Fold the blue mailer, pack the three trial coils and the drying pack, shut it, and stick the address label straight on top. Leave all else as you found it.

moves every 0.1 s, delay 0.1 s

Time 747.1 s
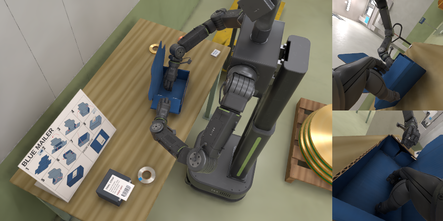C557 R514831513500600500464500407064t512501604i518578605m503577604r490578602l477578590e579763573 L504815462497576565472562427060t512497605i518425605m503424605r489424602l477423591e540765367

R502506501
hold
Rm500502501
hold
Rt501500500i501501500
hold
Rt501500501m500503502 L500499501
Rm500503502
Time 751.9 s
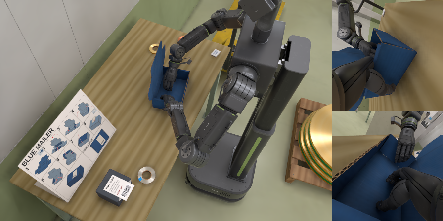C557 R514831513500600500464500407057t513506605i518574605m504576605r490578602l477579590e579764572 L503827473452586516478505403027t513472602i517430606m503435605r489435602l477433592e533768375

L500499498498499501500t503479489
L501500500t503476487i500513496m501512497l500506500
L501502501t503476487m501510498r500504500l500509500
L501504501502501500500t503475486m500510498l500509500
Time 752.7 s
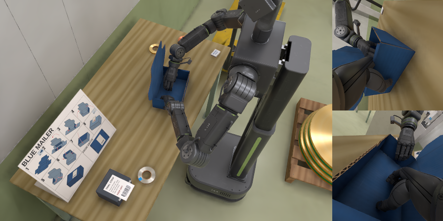C557 R514831513500600500464500407057t512506605i517574605m504577605r490578602l477579590e579764572 L503827472452587514479504402004t513464601i517447604m503447604r490443601l477444592e533768375

L500509502t502493498i500498501m501504499
Lt502496499i501495501m500503499
Lt502498500i501494501m500501500r500499501
Lt501499500i500494501
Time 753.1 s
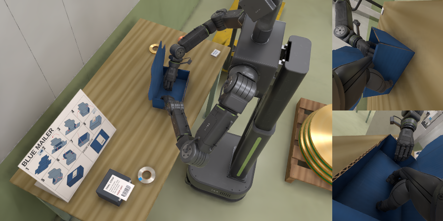C557 R514831513500600500464500407057t512505605i517574605m504577605r490578602l477579590e579764572 L503828473453587514478504402008t512466603i517445604m504448605r490444601l477445592e533768376

Lt501500500m500499500
L499507500i500499500m500499500
L500508501t500499500i500502500m500500499
L500510502t500499500m500499500l500499500
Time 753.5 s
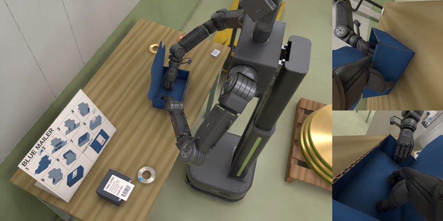C557 R514831513500600500464500407057t512506605i517574605m504577605r490578602l477579590e579764572 L503828473454587515478505403013t512469604i517440605m504447604r490443602l477445592e533768376

L500511502t500500499i500500499r500499500l500498500
L500511503t500500499m500498500r500498500l500497500
L500511503i501500500m500498500r500500499
L500511502i500502500r500502499
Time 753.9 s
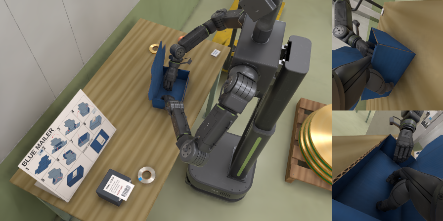C557 R514831513500600500464500407057t512506605i517574605m504577605r490578602l477579590e579764572 L504829474454588515478505403019t511474604i518440604m504446604r490441602l477442592e533769377

Lt502495499i500503500
L499510500t502494499i500504500
Lt502492498
Lt503491498i500502500
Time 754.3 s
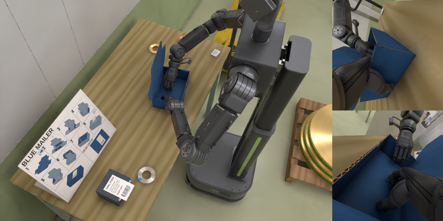C557 R514831513500600500464500407057t512506605i517574605m504577605r490578602l477579590e579764572 L504829475454588514478504403018t510475604i518444605m504445604r490444601l477442592e533770377

Lt503490498
Lt503490498i500501500
Lt503489497
Lt504488497
L499510500t504487496
Lt504487496
L499511500t504486496
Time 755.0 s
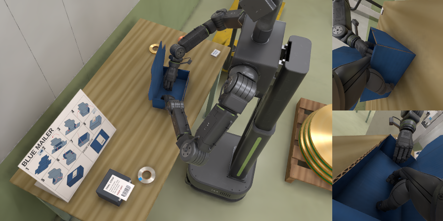C557 R514831513499600500464500407057t512506605i517574605m504577605r490578602l477579590e579764572 L504829474454588514478504402017t511474604i518445605m504445604r490444601l477442592e533770377

Lt504485496
Lt504485495
Lt505484495
Lt505483495
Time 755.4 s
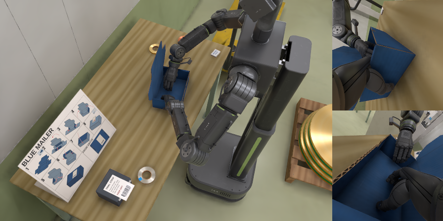C557 R514831513499600500464500407057t512506605i517574605m504577605r490578602l477579590e579764572 L504829474454588514479504402016t511474604i518445605m504445604r490444601l477442592e533770377

Lt505483494
Lt505482494
L499509500t505485494i500497500m500497500r500497500l500497500
L499506500t506492496i500494500m500494500r500495501l500495500
L499501500t506495497l500495500
L499494500t506497498i500496501m500496501
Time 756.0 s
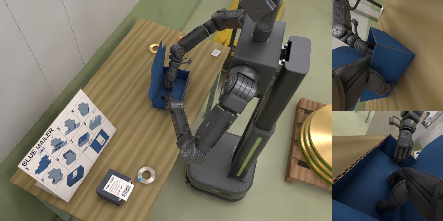C557 R514831513500600500464500407057t512506605i517574605m504577605r490578602l477579590e579764572 L504829474454588513479503402022t513474603i518441605m503440604r490439602l477437592e533770377

L499490500t504498499r500499500
Lt502500500
Lt500502500
Lt499503501
